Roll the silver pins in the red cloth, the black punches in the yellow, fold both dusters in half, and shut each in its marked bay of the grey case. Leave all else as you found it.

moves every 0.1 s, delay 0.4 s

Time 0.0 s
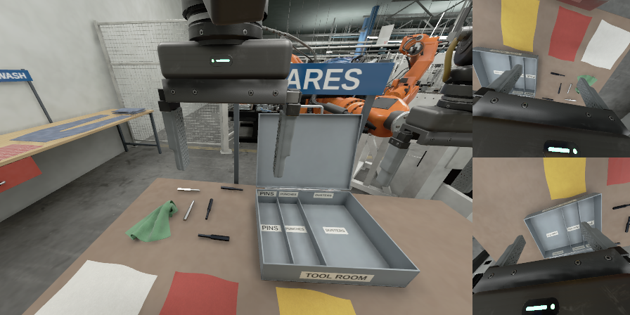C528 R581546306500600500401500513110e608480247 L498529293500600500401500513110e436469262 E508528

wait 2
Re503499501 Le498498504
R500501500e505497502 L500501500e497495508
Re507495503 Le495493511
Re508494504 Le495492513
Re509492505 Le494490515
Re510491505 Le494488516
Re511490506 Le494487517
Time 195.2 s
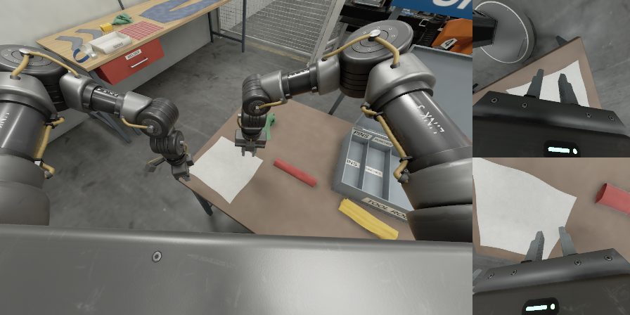C558 R513645340500600500600500499030e564543328 L453649321500600500479500598030e400551327 E502558

R496507493500482500500e493499500 L509505522500517500500e513498506
R496507493500483500500 L510505522501517500500
R496507493500483500500 L510505522501517500500
R496506494500483500500 L510504522500517500500
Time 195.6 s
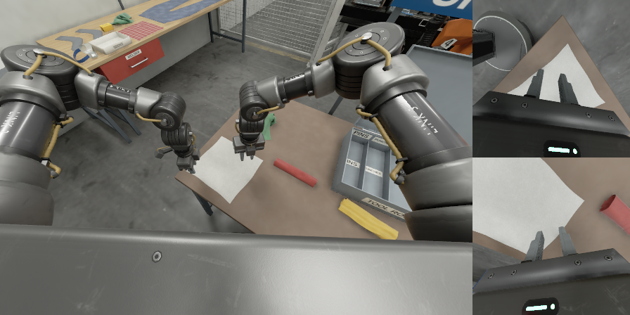C558 R512648337500600500597500524030e562544328 L457651330500600500504500600030e405551328 E502558

R496507494500483500500 L509504522500516500500
R496507494500483500500 L510504522501516500500
R497507494500482500500 L510505521501516500500
R497508494500483500500 L509507520500515500500
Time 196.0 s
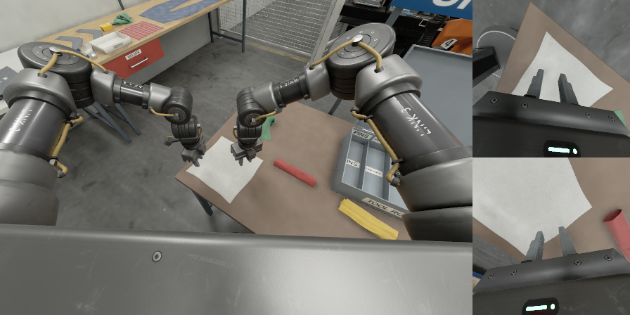C558 R510651334500600500587500549030e559544328 L461653340500600500529500596030e412551330 E502558

R496511493500487500500 L509509518500512500500
R496515493500490500500 L508512515500508500500
R496518493500492500500 L507515512
R496518494500494500500e497521500 L505516509
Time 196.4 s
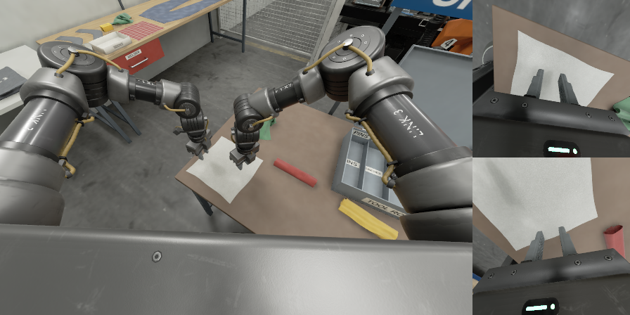C558 R508654332500600500572500569030e556545328 L465655349500600500551500586030e419552332 E502558

R498512496500497500500e501517500 L503510505501501500500e508506501
R499504499e502507500 Le503499500
hold
hold
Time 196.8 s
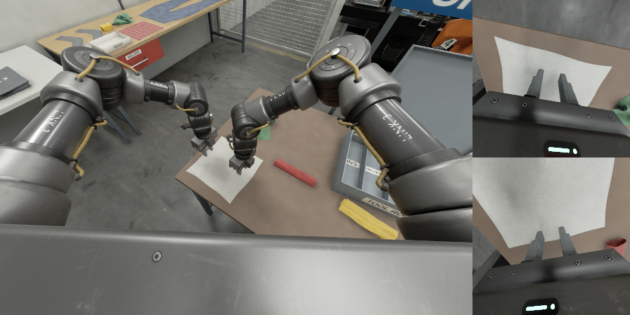C558 R507660329500600500561500579030e553552328 L469661355500600499559501581030e425557333 E502558

hold
hold
R501506500501499500500 L501506500500499500500
R503512499e503515500 L502512500
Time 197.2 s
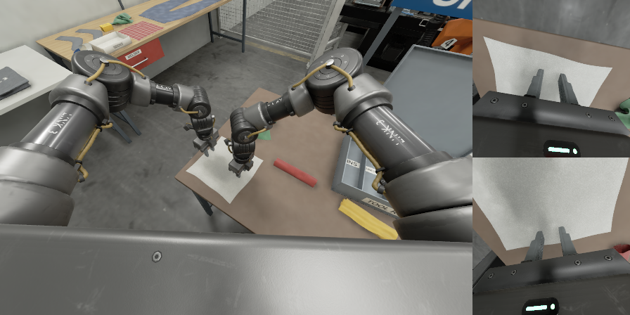C558 R506662329500600499560500580030e553553328 L469662356500600500560500580030e425556333 E502558

R503514498e506519499 L502514499
R502512499e506517499 L502512500
R501509500 L502509500500500499500
R500507499 L500507499
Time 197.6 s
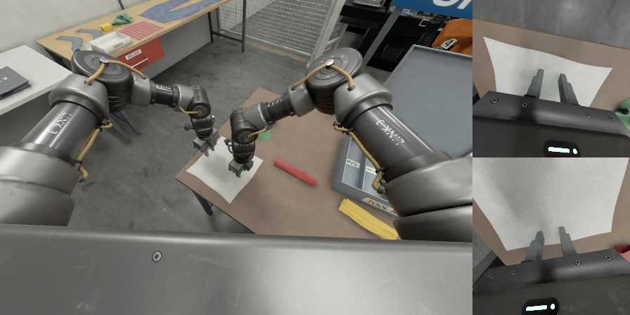C558 R506664329500600500559500581030e554556328 L469664356500600500559500581030e426559333 E502558

L500502500
R500501500 L500501499
hold
hold
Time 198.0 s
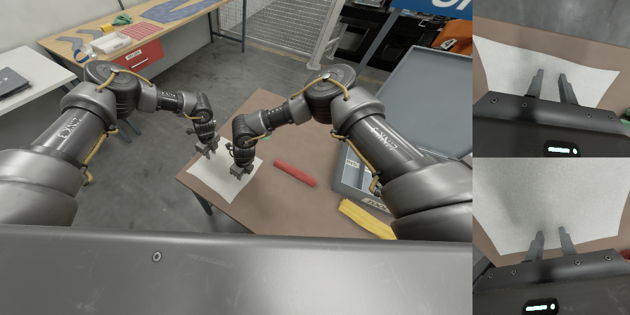C558 R507669328500600500559500581030e555561327 L470669356500600500559500581030e427562332 E502558

hold
R500501500 L500501500
R500502500 L500503500
hold
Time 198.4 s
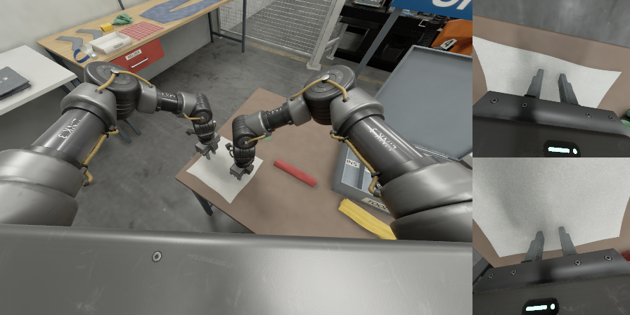C558 R507669328500600500559500581030e555562327 L470669356501600500559500581030e427562332 E502558

R500503500
hold
L500504500
hold
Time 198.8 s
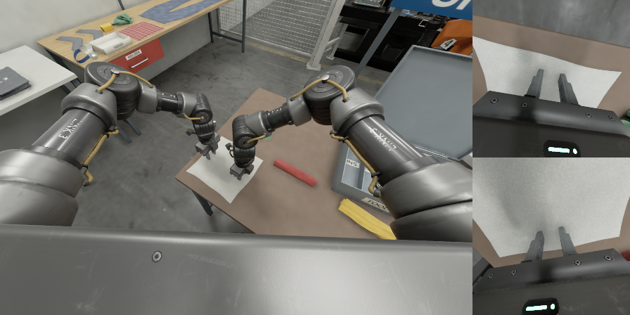C558 R507670329500600500559500581030e555562328 L470670356500600500559500581030e427562333 E502558

R500503500500500500494 L500504500500500500494
L500503500
R500504500 L500503500500500500490
L500504500
R500503500 L500504500500500500509
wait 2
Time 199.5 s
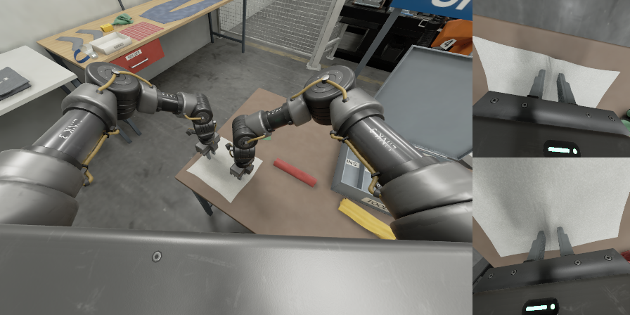C558 R507670329500600500559500581025e555562328 L470670356500600500559500581018e427562333 E502558

hold
R500503500500500500497 L499503500499500500496
hold
L500504500
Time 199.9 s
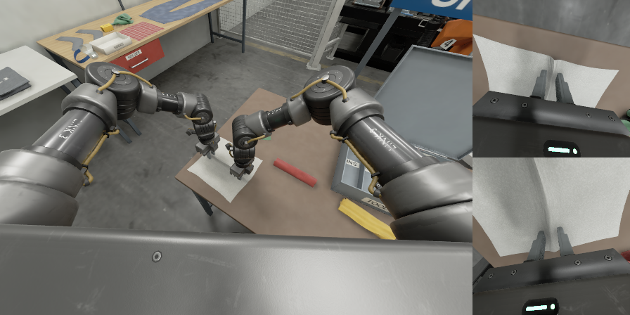C558 R507670328500600500559500581024e555562328 L470670356500600500559499581025e427562333 E502558

hold
R501504501500500500495 L499504500500500500496
hold
R501503500500500500496 L499504500500500500495
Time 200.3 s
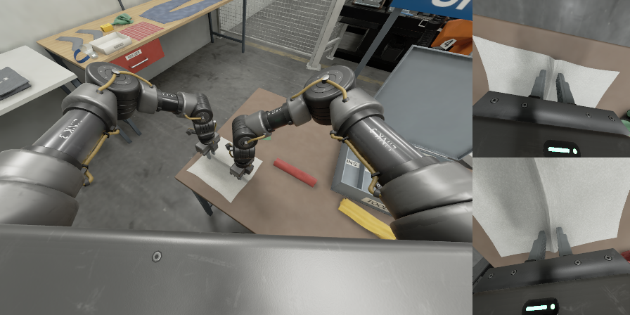C558 R507670328500600501559500581022e555562328 L470669356500600500559500581021e428562333 E502558

hold
R500504501500500500497 L500504500500500500497
hold
R500503500500500500497 L500504500499500500497
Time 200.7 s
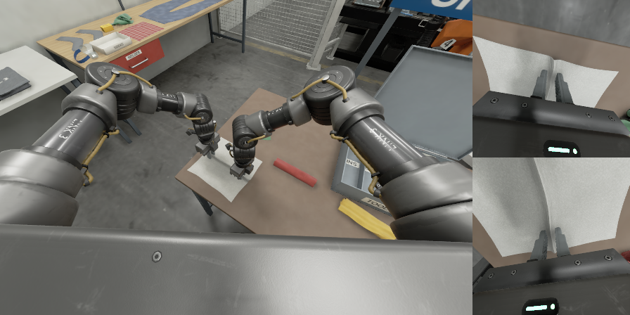C558 R507670329500600501559500581013e555562328 L470670356500600500559500581013e427562333 E502558

hold
R501504500499500500495 L499504500500500500495
hold
hold
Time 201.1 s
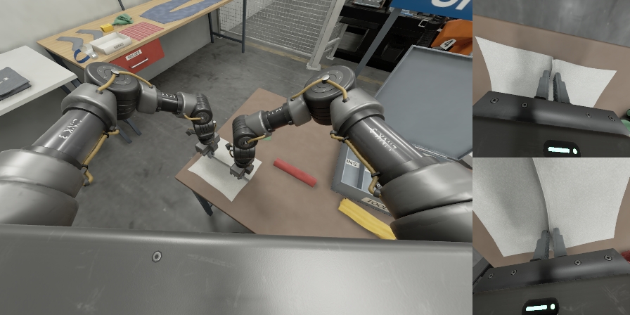C558 R507670329500600501559500581004e555562328 L470670356500600500559500581004e427562333 E502558

R501503501
hold
hold
R501499500500500499500 L499499500499500501500
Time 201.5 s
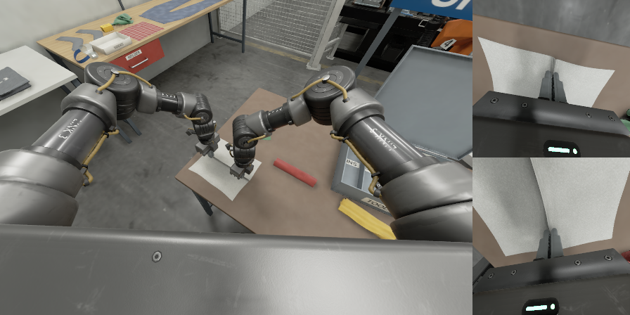C558 R507670329499600500559500581002e555562328 L470669356501600500559499581002e427562333 E502558

R501494501 L499495500
R500490501 L500491501
R500488500 L500488500
R500486498 L500485499
R500483499 L500483500
R500478500 L500478500
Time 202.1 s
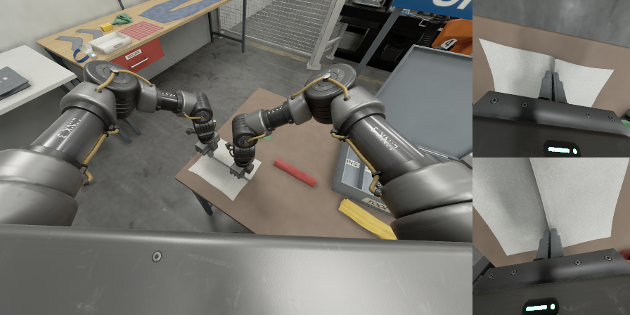C558 R507667328500600500559500581002e555560327 L470668355500600499559501581002e427561332 E502558

R500473500 L500472501
R500470500 L500470500
R500469499 L501469500
R500469499 L500469499
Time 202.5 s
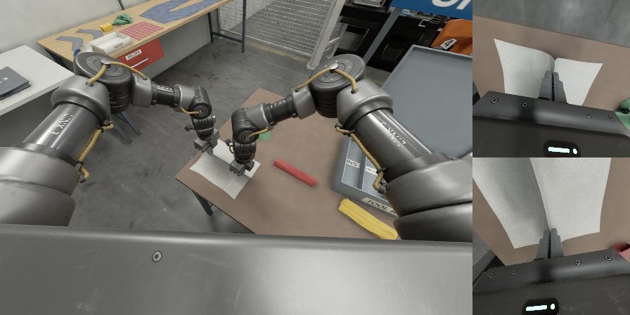C558 R507660328500600500559500581002e557554328 L470660356500600500559500581002e425556333 E502558

R500470500 L500469500e497476498
R501470501e504475498 L502470502e501476498
R504471502500501500500 L505471504
R506471502500506500500 L512472509500505500500
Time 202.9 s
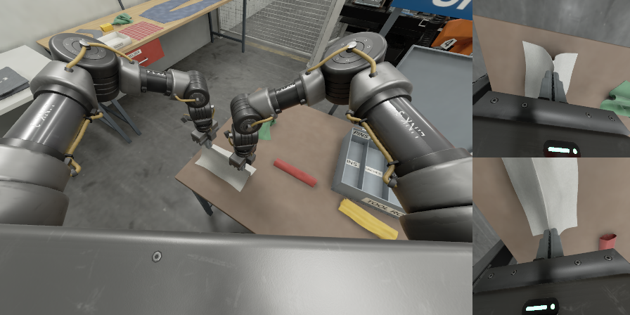C558 R507647328500600500559500581002e559545328 L470647356500600500559500581002e423547333 E502558

R508475501499510500500 L518475513500510500500
R510476503499512500500 L524476518500513501500
R512477504500513500500 L527477520500513501500
R512478505500514500500 L528478520500513500500
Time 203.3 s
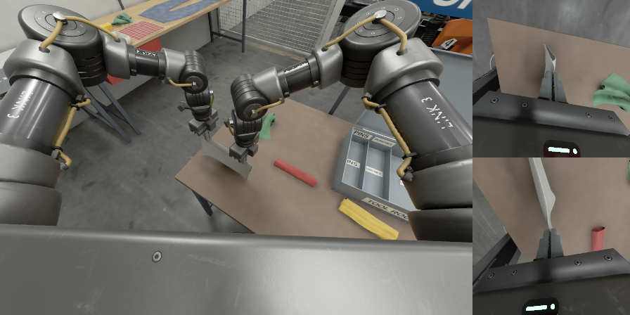C558 R509634329500600501562499579002e562534327 L472634358500600500561500579002e424537332 E502558

R512478505500514499500 L528478520500513500500
R511478505500513499500 L528478519501514500500
R511477506500513500500 L528478519501514500500
R511478507500513500500 L528478519500513500500
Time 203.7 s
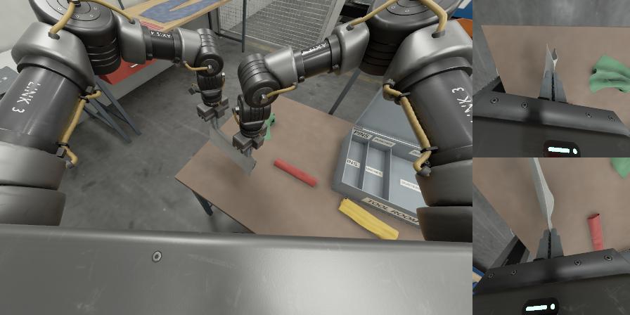C558 R513624330500600500575500566002e568528326 L483624365499600499575501566002e437531331 E502558

R510480507500512500500 L527479517500512500500
R507487504499508500500 L518487510501508500500
L506496504
hold
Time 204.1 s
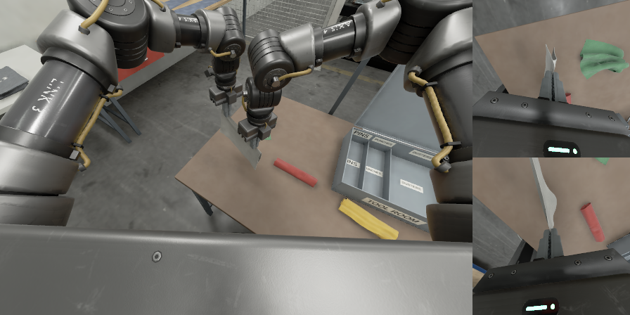C558 R518615333500600501587500550002e573522324 L495615373499600499587501550002e456528329 E502558

hold
hold
hold
hold
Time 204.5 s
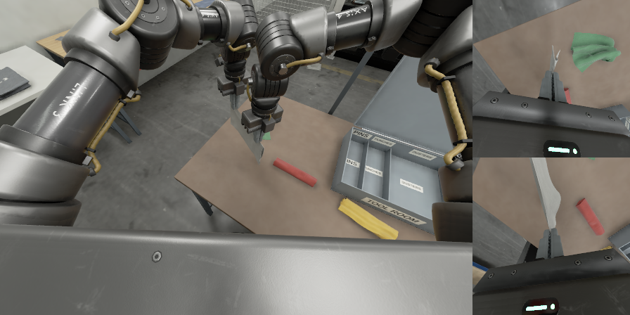C558 R519611334500600500590500544002e575520323 L499612376499600500590501544002e462527327 E502558

hold
hold
hold
hold
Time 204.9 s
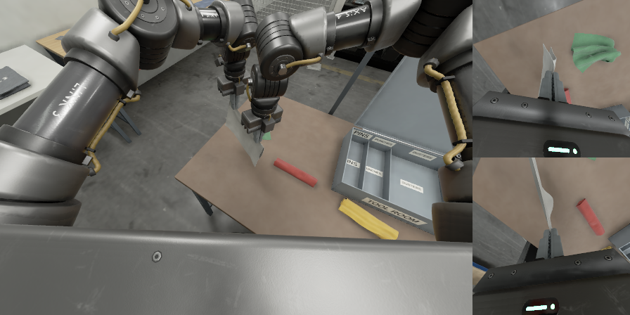C558 R519611334500600500590500544002e575520323 L499612376499600500590501544002e462527327 E502558

hold
hold
hold
hold
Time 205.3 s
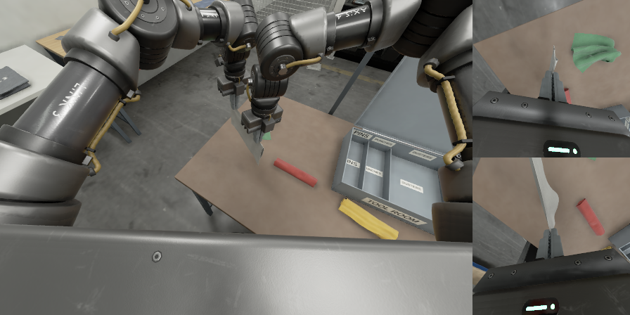C558 R519611334500600500590500544002e575520323 L499612376499600500590501544002e463528327 E502558

hold
hold
hold
hold
